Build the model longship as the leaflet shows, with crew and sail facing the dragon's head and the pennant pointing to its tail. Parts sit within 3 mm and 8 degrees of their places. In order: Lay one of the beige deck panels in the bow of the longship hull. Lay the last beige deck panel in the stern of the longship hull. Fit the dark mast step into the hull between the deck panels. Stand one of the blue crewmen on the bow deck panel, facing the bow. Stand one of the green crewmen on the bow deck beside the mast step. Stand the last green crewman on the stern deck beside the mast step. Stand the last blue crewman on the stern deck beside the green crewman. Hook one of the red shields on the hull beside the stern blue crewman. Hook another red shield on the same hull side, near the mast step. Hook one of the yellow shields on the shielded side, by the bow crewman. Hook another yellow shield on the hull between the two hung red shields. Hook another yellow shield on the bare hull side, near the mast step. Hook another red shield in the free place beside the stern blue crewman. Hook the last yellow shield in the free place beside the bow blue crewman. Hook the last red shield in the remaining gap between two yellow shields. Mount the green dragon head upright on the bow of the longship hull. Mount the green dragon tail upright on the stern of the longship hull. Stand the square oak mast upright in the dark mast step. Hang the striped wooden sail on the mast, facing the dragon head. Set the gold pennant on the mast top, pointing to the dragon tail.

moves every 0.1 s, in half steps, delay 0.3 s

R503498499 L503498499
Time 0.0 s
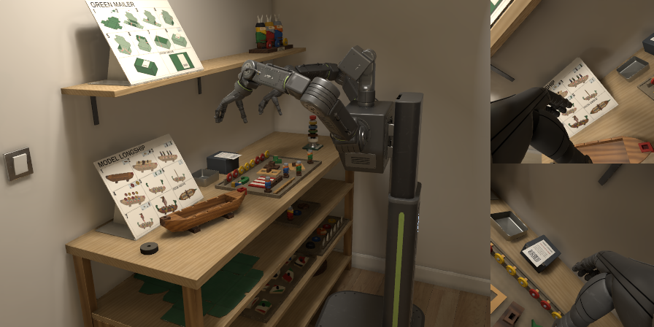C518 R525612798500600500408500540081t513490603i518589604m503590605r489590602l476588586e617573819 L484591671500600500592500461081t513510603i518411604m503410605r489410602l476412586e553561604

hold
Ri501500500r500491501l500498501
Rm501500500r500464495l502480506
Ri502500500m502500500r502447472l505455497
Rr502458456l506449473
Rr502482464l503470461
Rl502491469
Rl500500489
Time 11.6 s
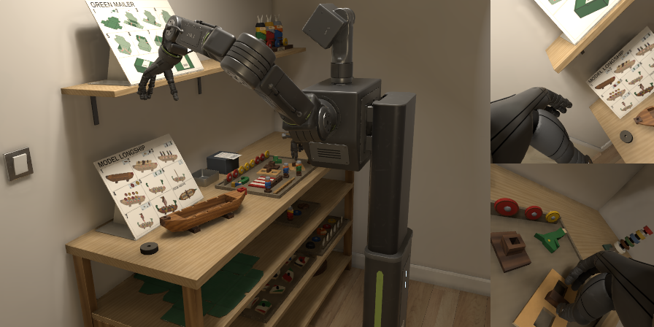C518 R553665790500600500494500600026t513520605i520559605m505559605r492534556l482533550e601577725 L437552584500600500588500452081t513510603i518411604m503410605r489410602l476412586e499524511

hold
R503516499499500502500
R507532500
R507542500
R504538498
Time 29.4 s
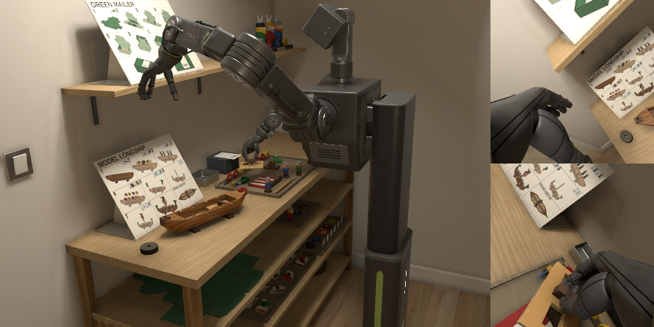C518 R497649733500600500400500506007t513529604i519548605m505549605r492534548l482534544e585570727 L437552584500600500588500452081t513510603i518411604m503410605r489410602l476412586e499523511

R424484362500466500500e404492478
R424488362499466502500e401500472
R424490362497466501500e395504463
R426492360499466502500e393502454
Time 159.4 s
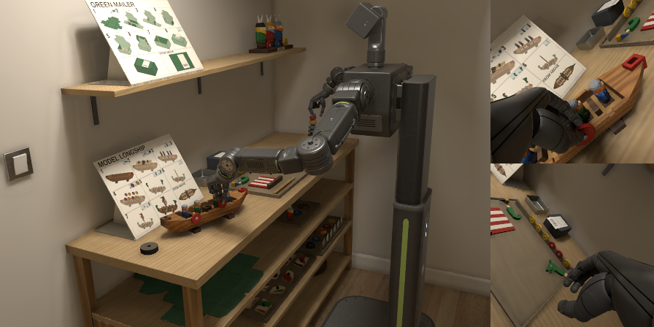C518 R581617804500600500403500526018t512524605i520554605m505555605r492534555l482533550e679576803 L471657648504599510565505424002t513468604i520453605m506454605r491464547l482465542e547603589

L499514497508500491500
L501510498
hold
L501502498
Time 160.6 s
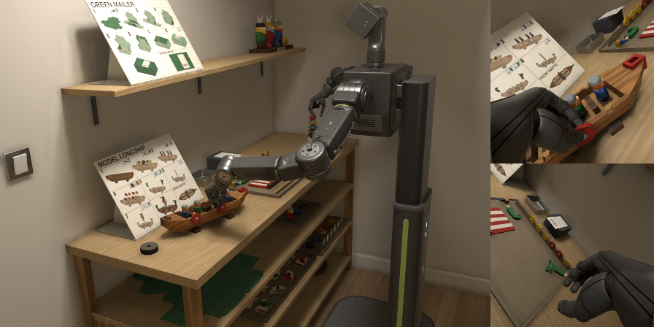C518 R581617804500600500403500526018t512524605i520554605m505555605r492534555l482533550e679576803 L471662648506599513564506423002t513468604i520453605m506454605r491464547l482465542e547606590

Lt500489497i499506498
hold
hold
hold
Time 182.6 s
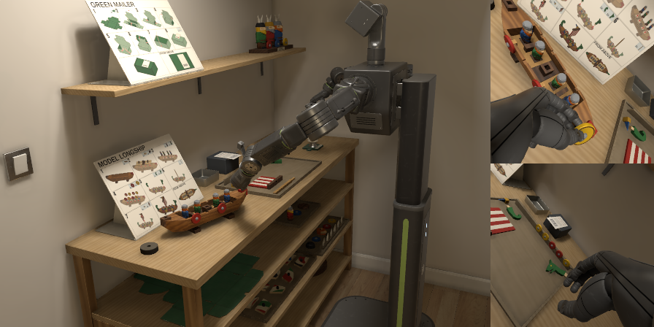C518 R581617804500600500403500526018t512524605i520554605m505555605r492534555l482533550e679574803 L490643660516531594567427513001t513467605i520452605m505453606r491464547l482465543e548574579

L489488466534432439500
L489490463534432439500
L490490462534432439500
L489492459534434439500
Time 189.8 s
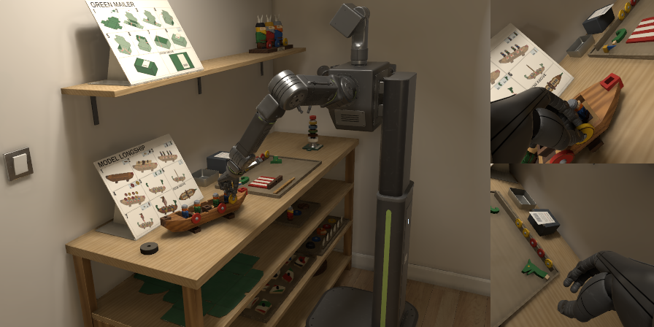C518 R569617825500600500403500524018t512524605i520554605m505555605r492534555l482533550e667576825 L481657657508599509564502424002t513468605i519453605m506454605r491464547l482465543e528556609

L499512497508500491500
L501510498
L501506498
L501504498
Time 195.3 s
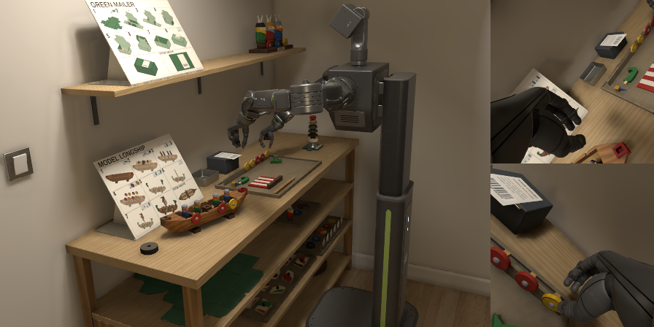C518 R521660829497600502413497548020t512523605i520555605m505556605r492534555l482533550e607579833 L490617681500600500572500431013t513473604i520448605m506448605r491466555l482467550e542561599

R503514499
R504528501501502503500
R504538501
R504534501
R503520499
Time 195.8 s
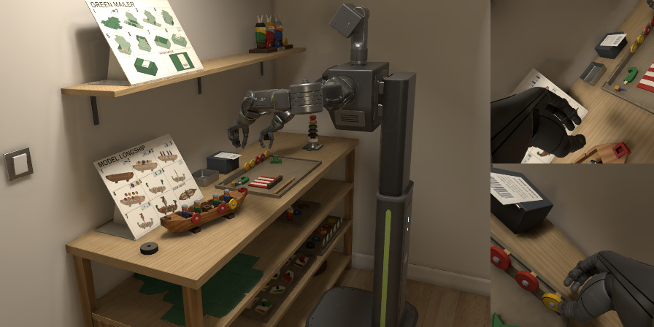C518 R521662829497600502413496549020t512523605i520555605m505556605r492534555l482533550e606580832 L490617681500600500572500431013t513473604i520448605m506448605r491466555l482467550e542561599

hold
hold
R501500498
hold
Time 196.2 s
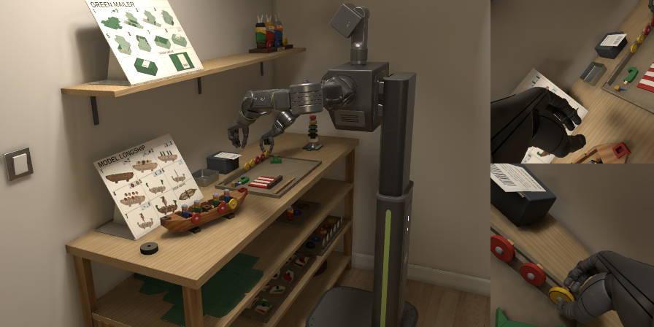C518 R522667829496600502413496549020t512523605i520555605m505556605r492534555l482533550e606583832 L490617681500600500572500431013t513473604i520448605m506448605r491466555l482467550e542561599

Rt500504500i500498500m500498500
Rt500506500i500496500m500495500
Rt500506500i500496500
R503498499t500506500i500495500m500495500
Rt500506500i500495500m500495500
Rt500506500i500495500m500495500
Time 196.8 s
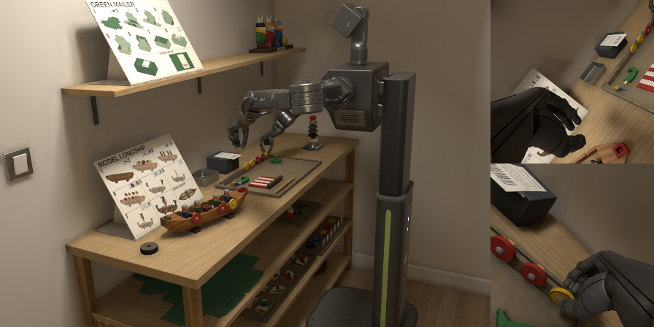C518 R522667829496600502413496549011t512528605i520552605m505552605r492534555l482533550e606583832 L490617681500600500572500431013t513473604i520448605m506448605r491466555l482467550e542561599

Rt500506499i500495500m500495500
Rt500504499i499499500m500499500
Rt501509497i499497499m500497498r500500499
Rt501513495i498495498m499495497r500500497l501500498
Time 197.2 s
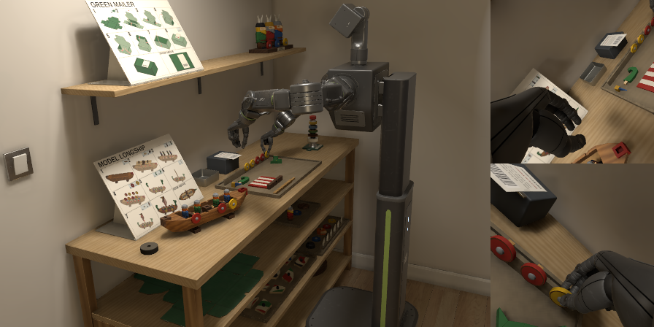C518 R522667829496600502413495549003t512532606i521547606m506547606r492534555l482533550e606583832 L490617681500600500572500431013t513473604i520448605m506448605r491466555l482467550e542561599

R503498499t502514494i499494497m499494496
R503484499t501513495
R500466500m500494497r500500498l501500498e502478504
R496442495r500500498e501464506
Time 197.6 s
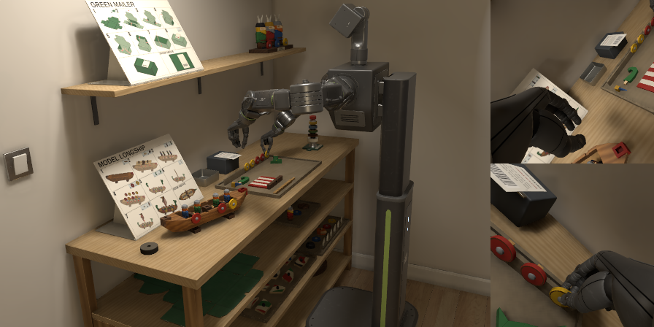C518 R522667829496600502413496549001t512533605i520547606m505548605r492534553l482533548e606583832 L490617681500600500572500431013t513473604i520448605m506448605r491466555l482467550e542561599

R488426485500502500500e495458504
R463422458498508499500r500500498l500500498e464464493
R434428429499514497500e432472478
R412438405499518497500e399480460
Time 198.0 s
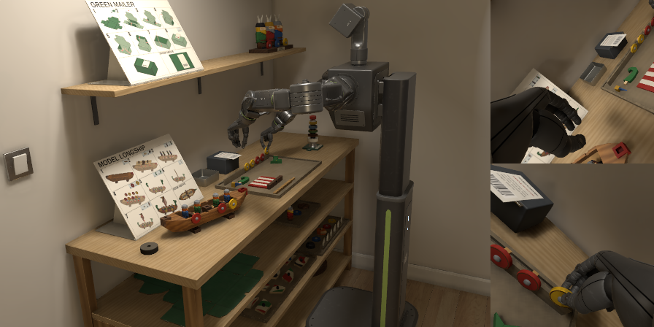C518 R521659828496600502413495550001t512534605i520547605m506548605r492533551l483533546e607578833 L490617681500600500572500431013t513473604i520448605m506448605r491466555l482467550e542561599

R402448395499518497500r500501498l500501499e383488445
R400456391498520499500e383492433
R401460389498520499500e381496422 Le497508501
R406462393498520499500e391496412
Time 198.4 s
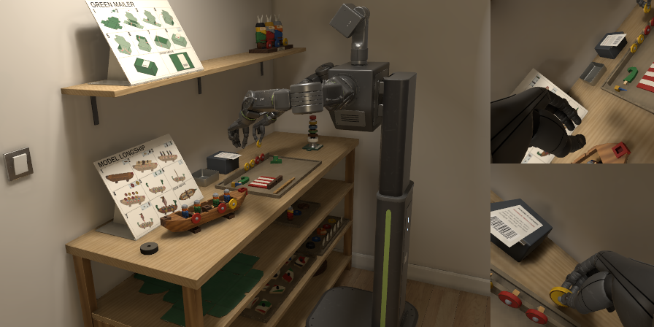C518 R507648814498600502418497557001t512534605i520547605m506548605r492534549l482533544e592574827 L490617681500600500572500431013t513473604i520448605m506448605r491466555l482467550e542561599

R411468399498518499500e401500404 Le499510502
R421472413498516499500
R434480426498514499500t502512496r500501499l500501499
R447482442500512500500
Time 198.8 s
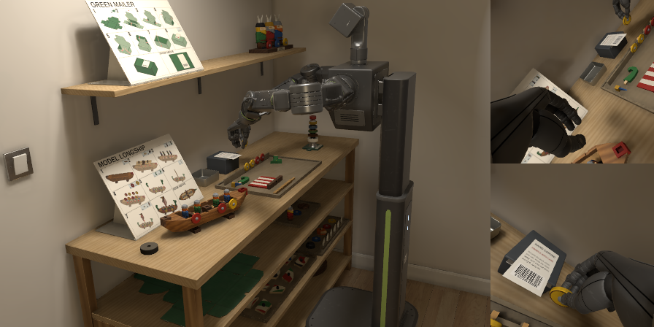C518 R490641796499600501426499567001t512534605i520547605m506548605r492534548l482534544e573573813 L490617681500600500572500431013t513473604i520448605m506448605r491466555l482467550e542560599

R463486455499508502500
R479492474
R492496487499502502500
R499498497
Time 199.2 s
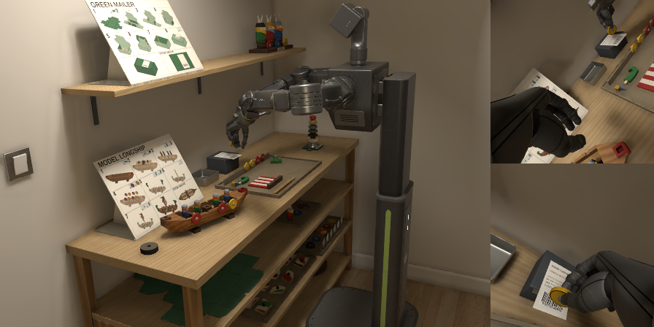C518 R479638784500600500431500572001t513533605i520547605m506548605r492535547l482535543e562574800 L490617680500600500572500431013t513473604i520448605m506448605r491466555l482467550e542561599

hold
hold
hold
hold
R503498502
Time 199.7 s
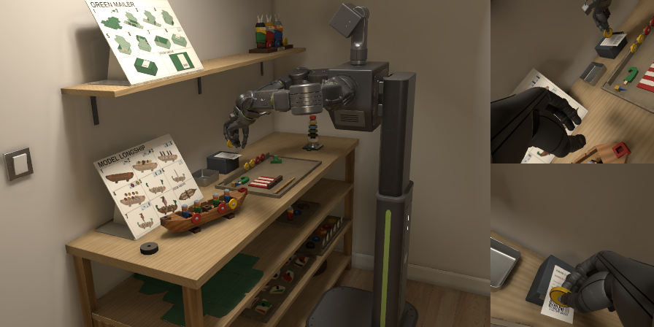C518 R478638782500600500432500573001t513533605i520547605m506548605r492535547l482535543e561575798 L490617681500600500572500431013t513473604i520448605m506448605r491466555l482467550e542561599

R505498503
hold
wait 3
B499501500
B498505500
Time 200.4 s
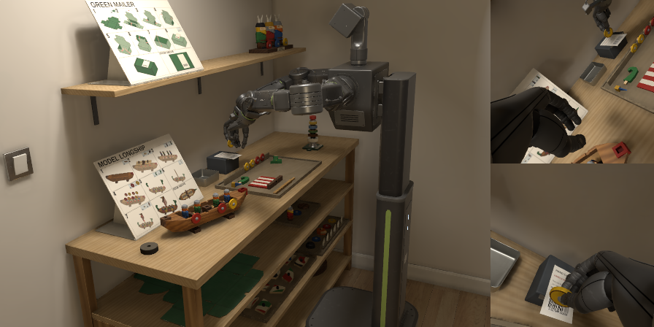C518 R478638783500600500432500573001t513533605i520547605m506548605r492535547l482535543e562575798 L490617681500600500572500431013t513473604i520448605m506448605r491466555l482467550e542561599

B495512500
B493519499
L502500494500500500500 B490525499
B488531499
B485536500
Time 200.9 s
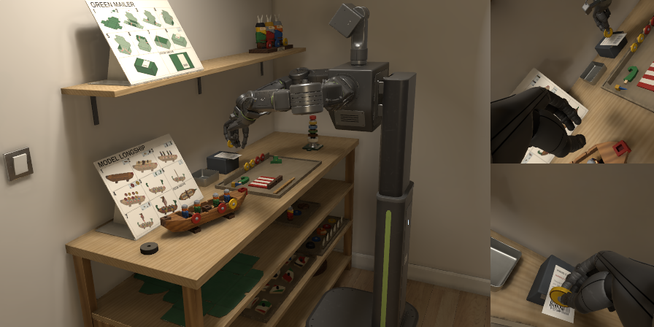C518 R478638780500600500432500573001t513533605i520547605m506548605r492535547l482535543e561575793 L490617678500600500572500431013t513473604i520448605m506448605r491466555l482467550e542561594

B483541499
R503498499 B482546499
B480551499
B478554499
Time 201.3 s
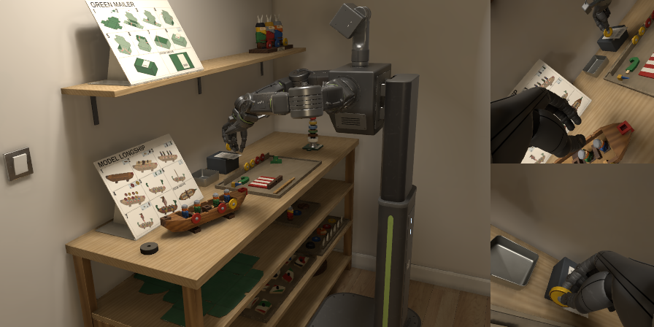C518 R476638765500600500432500573001t513533605i520547605m506548605r492535547l482535543e559575778 L488617663500600500572500430013t513473604i520448605m506448605r491466555l482467550e539561579

B477557499
B476560498
B475563498
B475564498
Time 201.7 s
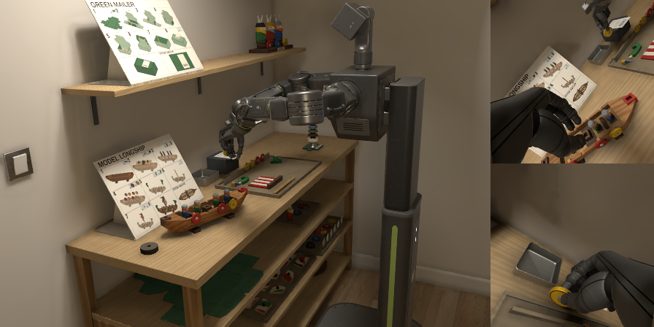C518 R473638743500600500432500573001t513533605i520547605m506548605r492535547l482535543e557575754 L485617641500600500572500430013t513473604i520448605m506448605r491466555l482467550e536561555

B475564499
B474564499
B474564499
B475563498
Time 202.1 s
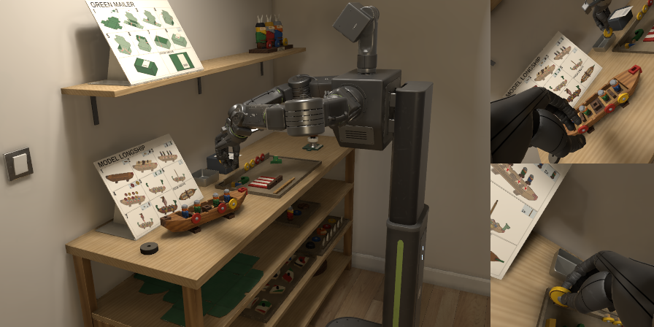C518 R470638715500600500432500574001t513533605i520547605m506548605r492535547l482535543e553575726 L481617613500600500571500430013t513473604i520448605m506448605r491466555l482467550e531561527

B476561499
B477559499
B478556499
B479552498
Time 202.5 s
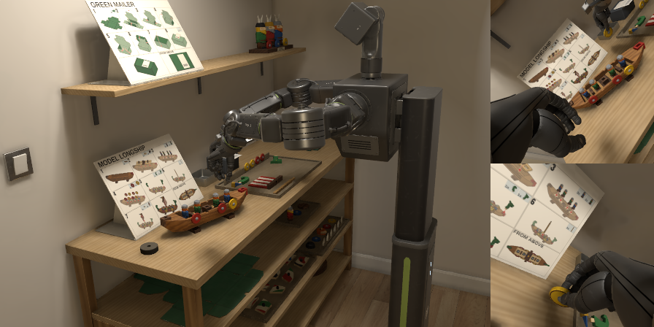C518 R467638687500600500433500574001t513533605i520547605m506548605r492535547l482535543e550575698 L477617585500600500571500430013t513473604i520448605m506448605r491466555l482467550e527561499

B481548499
B483543499
B485538499
B487533499
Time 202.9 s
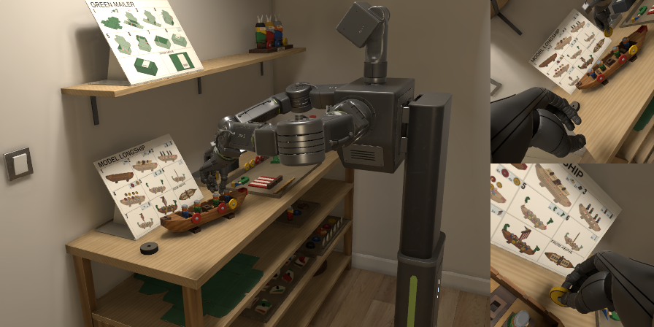C518 R463638663500600500433500574001t513533605i520547605m506548605r492535547l482535543e547575675 L473617561500600500571500429013t513473604i520448605m506448605r491466555l482467550e523561476

B489527499
B491521500
B494514500
B497508500
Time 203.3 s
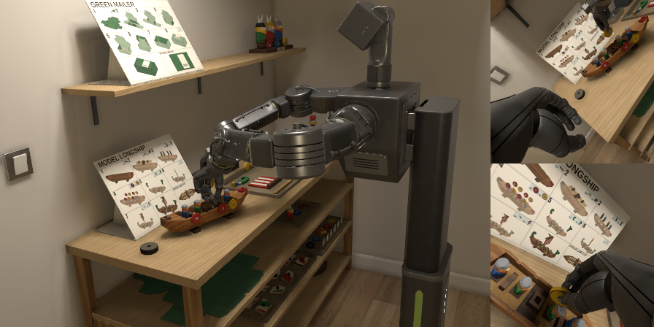C518 R461638647500600500433500574001t513533605i520547605m506548605r492535547l482535543e545575659 L470617545500600500571500429013t513473604i520448605m506448605r491466555l482467550e520562461

hold
hold
hold
hold
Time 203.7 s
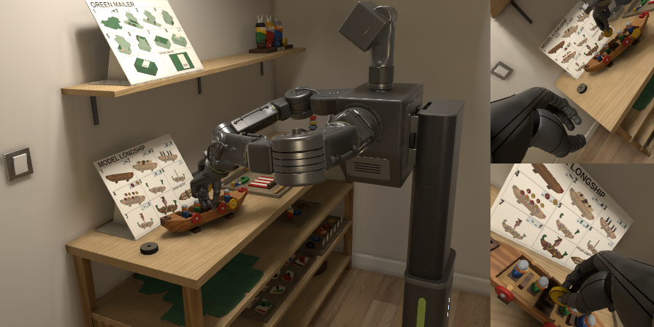C518 R460638641500600500433500574001t513533605i520547605m506548605r492535547l482535543e544575655 L470617539500600500570500429013t513473604i520448605m506448605r491466555l482467550e520562456

hold
hold
hold
hold
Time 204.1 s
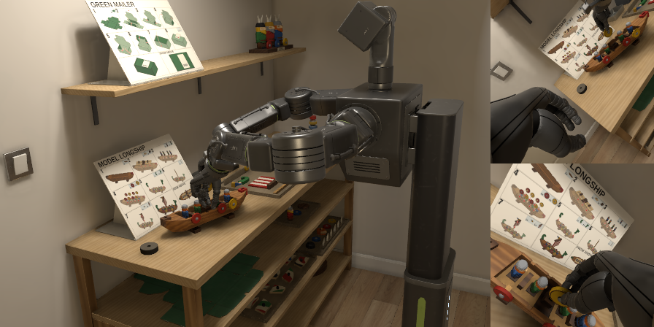C518 R460638642500600500433500574001t513533605i520547605m506548605r492535547l482535543e544575655 L470617539500600500570500429013t513473604i520448605m506448605r491466555l482467550e520561456

R503514495501500503500
R505530486
R504548476503500507500
R505560475503500507500
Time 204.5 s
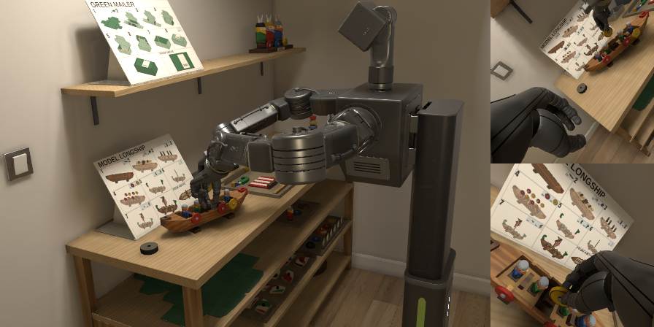C518 R460638642500600500433500574001t513533605i520547605m506548605r492535547l482535543e544575655 L470617539500600500570500429013t513473604i520448605m506448605r491466555l482467550e520561456

R505564479503500507500
R505562486
R504550493
R504538498
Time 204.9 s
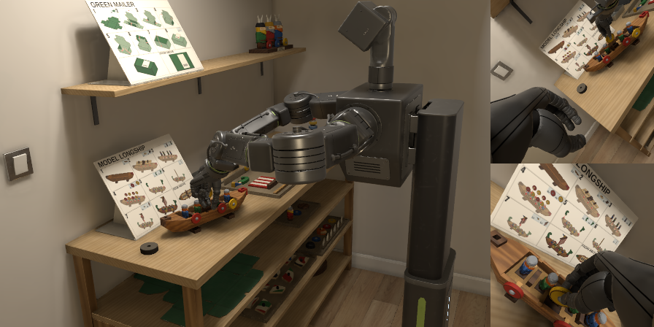C518 R460647638497600501433497574001t513533605i520547605m506548605r492535547l482535543e543581652 L470617539500600500570500429013t513473604i520448605m506448605r491466555l482467550e520561456

R503522499
hold
hold
hold
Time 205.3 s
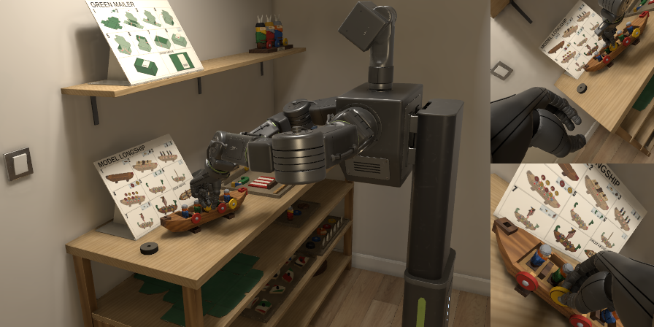C518 R460655636496600502433496574001t513533605i520547605m506548605r492535547l482535543e543586650 L470617539500600500570500429013t513473604i520448605m506448605r491466555l482467550e520561456

R503502507492500509500e504498512
R500508510484500516500
R502512511482500519500
R504512508484500516500
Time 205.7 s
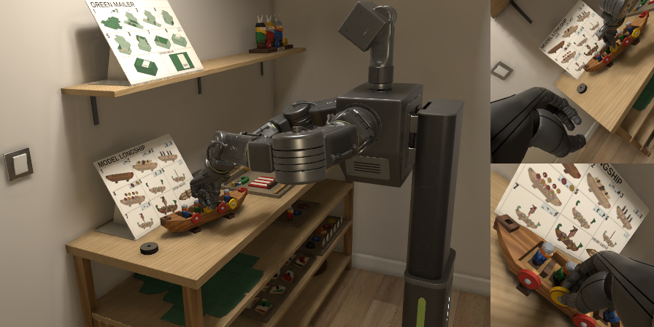C518 R460656637494600501433496574001t513533605i520547605m506548605r492535547l482535543e543586650 L470617539500600500570500429013t513473604i520448605m506448605r491466555l482467550e520561456

R507514504485500514500
R508514503487500513500
R505512503
R503510502497500505500
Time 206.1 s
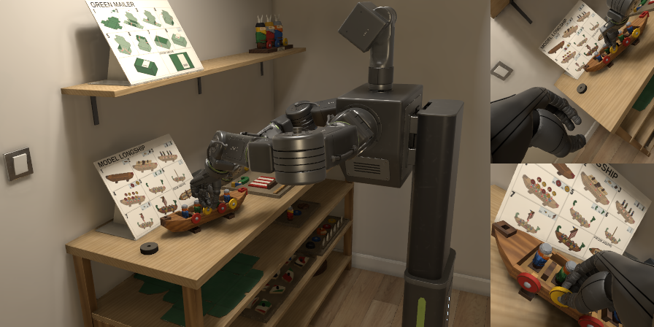C518 R460659638484598491434496575001t513533605i520547605m506548605r492535547l482535543e546588655 L470617539500600500570500429013t513473604i520448605m506448605r491466555l482467550e520562456

R504508501
hold
R506502502
R505500503501500498500
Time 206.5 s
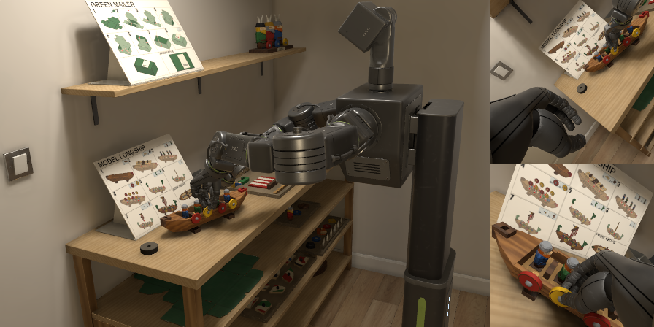C518 R460661638481597488434496575001t513533605i520547605m506548605r492535547l482535543e548590657 L470617539500600500570500429013t513473604i520448605m506448605r491466555l482467550e520562456

R503500499508500491500
R499502497516500484500
R496504495521500476500
R496504495521500476500t500512496r499501499
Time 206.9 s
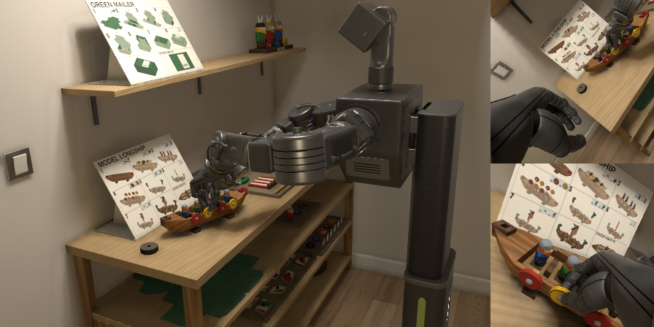C518 R460661638482598489434496575001t513533605i520547605m506548605r492535547l482535543e547590656 L470617539500600500570500429013t513473604i520448605m506448605r491466555l482467550e520562456

R498502496517500482500
hold
hold
hold
